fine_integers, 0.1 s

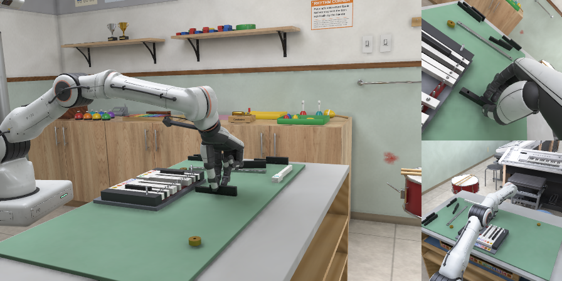R 784 -18 45, 0 1 -100, 28 96 1, 14, tips 22 49 177, 33 83 179, 9 86 178, -14 57 94, -30 55 84. Base. Camera 999 -1211 387, -19 97 -17, 98 18 -4
78420,-1817,4540,-4516,-31079,-121,1394,2161,4891,17684,3336,8278,17856,937,8553,17789,-1418,5682,9364,-3036,5534,8429,0,0,0

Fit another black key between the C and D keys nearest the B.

78442,-1840,4576,-4514,-31110,-112,0,2160,5398,17686,3338,7621,17809,937,8048,17790,-1425,5682,9346,-2999,5532,8445,-2,0,0
